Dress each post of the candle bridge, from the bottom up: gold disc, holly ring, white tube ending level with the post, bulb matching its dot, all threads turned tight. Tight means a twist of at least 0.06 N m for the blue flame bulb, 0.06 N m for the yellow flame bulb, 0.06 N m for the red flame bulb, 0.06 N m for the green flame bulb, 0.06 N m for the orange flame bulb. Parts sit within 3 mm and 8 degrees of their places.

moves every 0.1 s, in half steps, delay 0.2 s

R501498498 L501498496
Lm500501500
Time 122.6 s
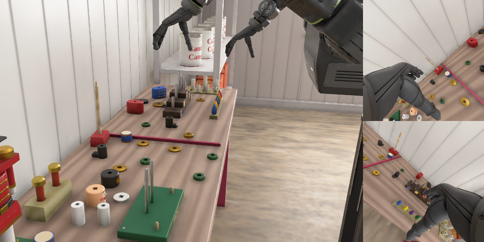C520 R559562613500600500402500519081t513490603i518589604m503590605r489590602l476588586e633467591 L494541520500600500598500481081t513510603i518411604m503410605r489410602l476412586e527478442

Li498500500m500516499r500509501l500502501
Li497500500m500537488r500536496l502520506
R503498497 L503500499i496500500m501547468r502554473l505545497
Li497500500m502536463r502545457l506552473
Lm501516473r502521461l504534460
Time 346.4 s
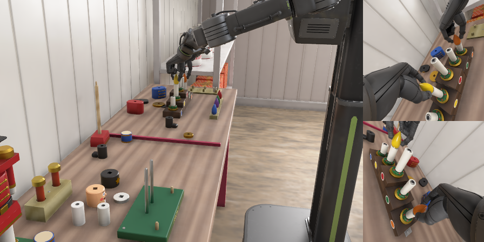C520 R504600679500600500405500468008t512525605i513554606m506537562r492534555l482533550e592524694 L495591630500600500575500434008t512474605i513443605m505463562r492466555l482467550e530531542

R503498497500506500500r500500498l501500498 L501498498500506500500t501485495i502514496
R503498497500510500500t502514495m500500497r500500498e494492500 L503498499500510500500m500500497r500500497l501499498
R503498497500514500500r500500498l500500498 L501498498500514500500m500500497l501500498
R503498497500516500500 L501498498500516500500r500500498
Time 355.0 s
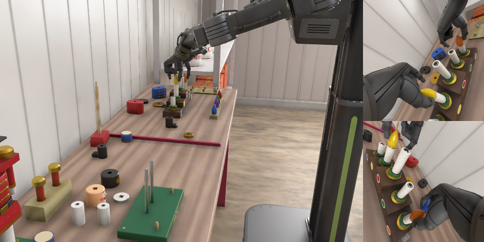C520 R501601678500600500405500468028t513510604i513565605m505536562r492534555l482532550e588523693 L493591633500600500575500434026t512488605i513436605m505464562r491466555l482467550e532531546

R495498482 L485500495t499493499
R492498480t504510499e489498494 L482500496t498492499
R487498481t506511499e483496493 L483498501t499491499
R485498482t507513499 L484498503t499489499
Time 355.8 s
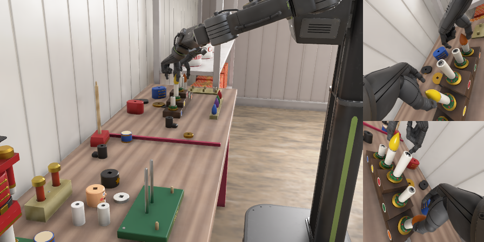C520 R500601675500600500405501468033t508505604i513565605m505536562r492534555l482532550e586522692 L490591633500600500575500434032t514494605i513436605m505464562r491466555l482467550e532530547

Rt509520498 Lt499484498
Lt499484498
Rt500511498 Lt499484497
R501500498t498503499 L498496499
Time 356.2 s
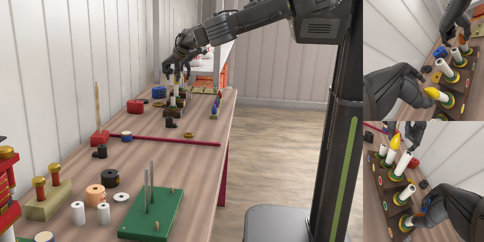C520 R501601675501600500405501468016t519522604i513565605m505536562r492534555l482532550e587522692 L491591632500600500575500434026t512488605i513436605m505464562r491466555l482467550e532531546

R502498494t495491501 L502496501t503493499
R501496490499500502500t493487502 Lt504497500
R497498489t492485502 Lt505502501
R493498489t492486501 Lt505505501
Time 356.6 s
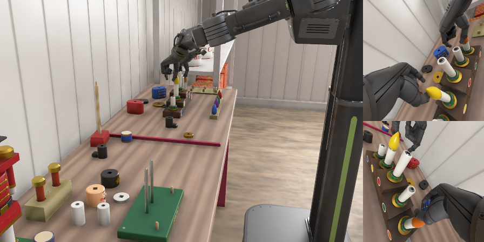C520 R500601675501600500405501468012t519526603i513565605m505536562r492534555l482532550e587522693 L489591632500600500575500434012t509474602i513436605m505464562r491466555l482467550e531530546

R490500491t492487501 Lt506507502
R490500492t493488500 Lt506508502
R490500497t493490500 L506498500t506510502
R490498499t493493500 Lt507511502
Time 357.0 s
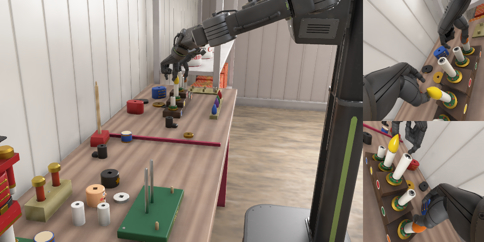C520 R498601673500600500405500468023t514515604i513565605m505536562r492534555l482532550e585523692 L489591631500600500575500434014t510476603i513436605m505464562r491466555l482467550e531530546

R489498503 Lt508512502
R488498505t492497500 Lt508514501
R489500509t492499499 Lt509513501
R503498499500500500500t491502499 L503498499t507506500
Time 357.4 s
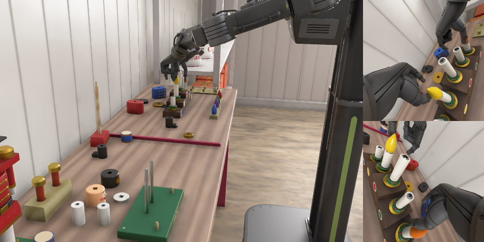C520 R496601672500600500405500468030t515508605i513565605m505536562r492534555l482532550e583523691 L489591631500600500575500434022t511484605i513436605m505464562r491466555l482467550e531530546

Rt489504499
Rt488506499 Lt498497500
Rt489506499 Lt495494500
Rt489506499 Lt494493500
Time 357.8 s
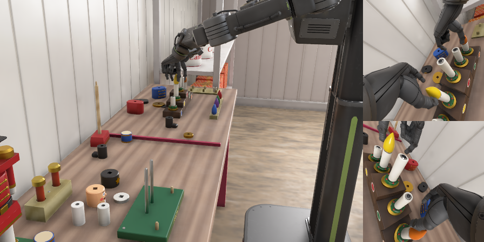C520 R496601673501600499405500469030t515508605i513565605m505536562r492534555l482532550e583523690 L490591631500600500575500434031t519493605i513436605m505464562r491466555l482467550e531530546

Rt489507498 Lt495492499
R501498498501498503500t490507498 Lt497493499
R499496489t490508498 L502496486t499494499
R503492478503498503500 L508492475
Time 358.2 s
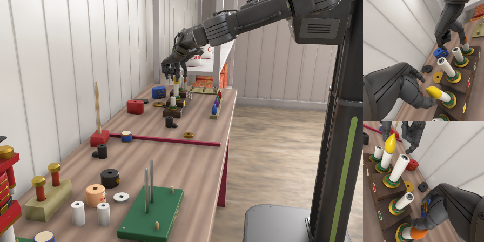C520 R496601672500600499405500469025t512513604i513565605m505536562r492534555l482532550e583523690 L490591631500600500575500434025t512488605i513436605m505464562r491466555l482467550e531530546

R518486478t498500500 L522488478t501497500
R534484486t505498501 L533486490t501501501
R543486503t508497501 L532488500t501502501
R544492520t507497501 Lt501503500
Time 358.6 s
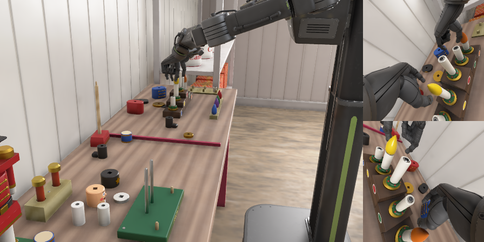C520 R496600670499600500405499468020t504518603i513565605m505536562r492534555l482532550e584523691 L490590629500600500575500434021t511483604i513436605m505464562r491466555l482467550e530530542

R534496538t504498501
R523498552
R513498544
hold
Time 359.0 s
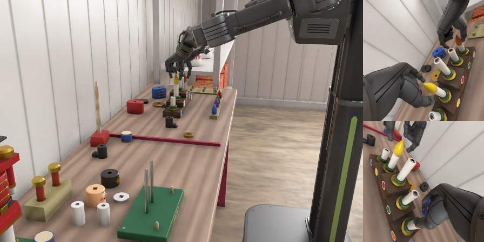C520 R503599674499600501405499468024t512514604i513565605m505536562r492534555l482532550e591521695 L494589629500600500575500434024t512486604i513436605m505464562r491466555l482467550e530531541

L503498497
hold
hold
hold
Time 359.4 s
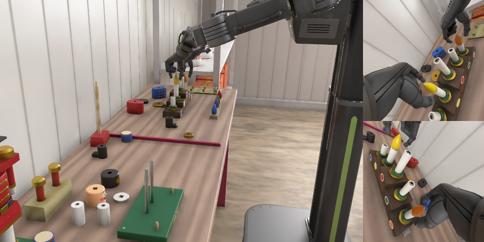C520 R504599679499600501405499468024t512514605i513565605m505536562r492534555l482532550e592521695 L494589629500600500575500434024t512486604i513436605m505464562r491466555l482467550e530531541

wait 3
R501506498t501506500i500496500 L504506501t500495500i500505500
R501510498499500497500 L505512504
R501510498t500506500i500495500 L505512504t500495500i500506500
R501506498t500505500i500496500 Lt500496500i500506500
Rt500505500i500496500 L503502499t500496500i500506500
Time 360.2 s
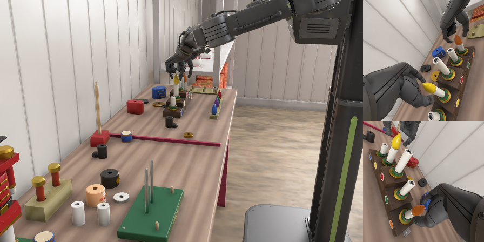C520 R504600679500600500405500468018t513519605i513562605m505536562r492534555l482532550e591522695 L495590630500600500575500434018t513482604i513439606m505464562r491466555l482467550e531531542

Rt500505500i500496500 Li500506500
Rt500505500i500496500 Lt500496500i500506500
Rt500503500i500496500 Lt500496500i500501499
Rt500500499i500495500 Lt500496500i500501499
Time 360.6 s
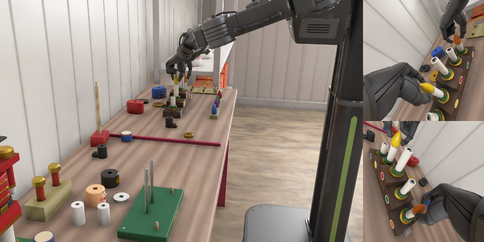C520 R504601679500600500405500468011t513524605i513557605m505536562r492534555l482532550e591522695 L495591630500600500575500434012t513479604i513444606m505464562r491466555l482467550e531532542

R501498496500502500500t500502499i500499500 L501498496500502500500t500496500
R503498497500516500500t500508498i500495499 L501498498500514500500t500500499i500503500
R503498497500532500500t501514496i501490496m500500498r500500498l501500498 L501498498500530500500t500495499i501509498r500500499l500500499
R503498497500548500500t502518495i502486495m500500497 L501498498500548500500t501489497i502514496m500500497r500500497l501500498
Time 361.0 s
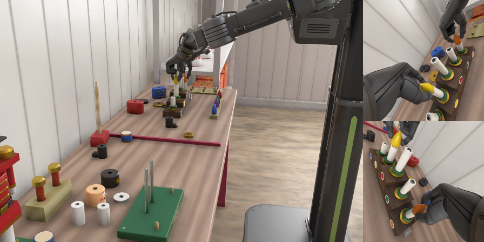C520 R504601679500600500405500468009t513524605i513555606m505536562r492534555l482532550e591522695 L495591630500600500575500434009t513475605i513444606m505464562r491466555l482467550e531532542

R501498496500558500500t502516495i502486495r500500497 L501498498500560500500t501486496i503516495
R501496496500562500500m500500497l501500498 L501498498500564500500l501499498
R501496498502564501500t505515496r500500498e499514496 L503498499502562501500t500486496i503516495m500500497r500500498l501500498
R503496499501560503500m500500497r500500498l500500498 L503498499500558500500t499486496i502515495r500500498
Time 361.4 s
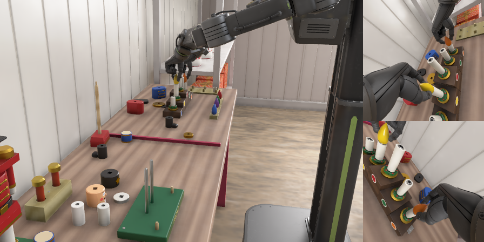C520 R504601679501600500401501489006t510527604i513554605m505537560r492533553l483532548e592521695 L495591630500600499559500419007t514474604i513446605m505464560r491466553l482467548e530531541

R503496499501556503500 L503498499500554500500m500500497r500500498l500500498
R501498496501550503500t508515495m500500497r500500498l500500498 L503498499500550500500
R501498496500544500500 L503498499502544501500t496486495m500500497r500500498l500500498
R501498496500532500500t510514495m500500498r500500498l500501498 L503498499502532501500
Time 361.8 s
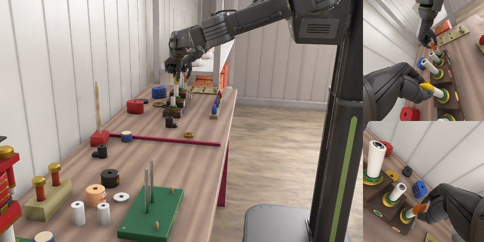C520 R504601679500600500403500526005t508528604i513554605m505537556r492533551l483532546e592524694 L494591631500600499526499403006t517474604i513447605m505464556r492466551l482467546e530531543

Lt493487495r500499498l500499498
Ri502488497m500501498r500501498 Lm500499499r500499498
hold
hold
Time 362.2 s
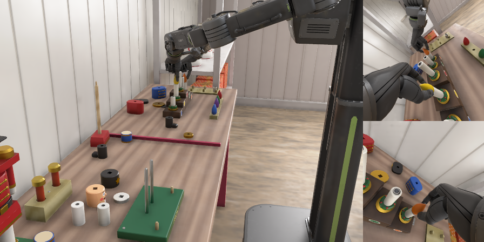C520 R505601680500600500409500542003t509528604i513552604m505537554r492533549l482533544e591525694 L495591631500600500509500400007t518475604i513448605m505464554r492466549l482467544e531531544

hold
R501498496500500500500 L501498496500500500500
Rt509513496r499501499l500501499
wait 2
Rt507511496i501492497r500501500l500501500 Lt495487496i502510497m500499499r500499499l500499500
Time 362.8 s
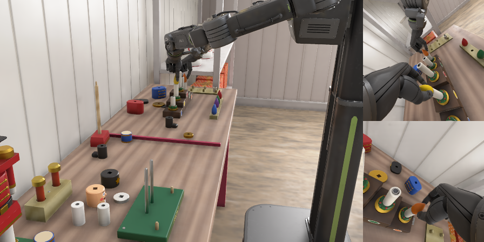C520 R505600680500600500410499543003t510529604i513552605m505538552r492534548l482534543e591525694 L495591631500600500508500400007t515475604i513449605m505463553r492466548l482466543e531531544

R498498493t503505499i500497499 Lt498495499i501504499m500500499
Rt500499500i500501500r500499500l500499500 Lt500501500i500499500m500501500r500501500l500501500
Rt500499500i500501500r500499500l500499500 Lt500501500m500501501r500501501l500501500
Rt501498500i500502500 Lt500502500i500498500m500500501
Rt502498500i500502500 Lt499502500i499498500
Rt502496500i500504500 Lt499504500i499495500
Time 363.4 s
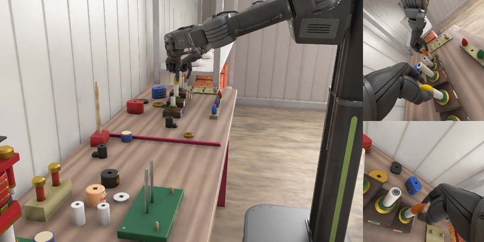C520 R504600680500600500410499543007t509526604i513554605m505538552r492534547l481534543e591525693 L495591631500600500508500400010t516477605i513447605m505463553r492466548l482466543e531531544

Rt504491500i500508500m500499505r500500503l501499502 Lt498506500i499492500m500499503r500500503l501501502
Rt504491500i500506500m500499507l501499504 Lt498504500m500501504r500501503l501501504
Rt503494500i500503500m500499507r500499506 Lt498502500i500496500m500500505r500501503
Rt501499500m500500505 Li500499500m500500505r500500504
